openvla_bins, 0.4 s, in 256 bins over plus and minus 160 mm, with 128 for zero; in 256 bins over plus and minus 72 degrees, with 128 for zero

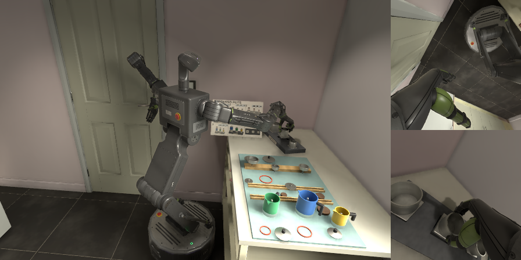R 653 3 1664, -2 90 43, 98 -6 17, 51, tips 15 14 124, 24 81 125, 6 80 125, -10 43 56, -22 42 51. L -340 -108 1697, -37 63 -68, 5 -72 -69, 96, tips 15 12 123, 21 -106 124, 4 -106 125, -13 -107 122, -28 -104 102. Base. Camera 785, 2 -91 -42

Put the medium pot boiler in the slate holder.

127 141 133 128 126 127 96 128 128 128 128 128 128 128 128 128 128 128 128 128 128 128 128 128 128 128 128 128 255 128 128 128 128 128 128 128 128 128 128 128 128 128 128 128 128 128 128
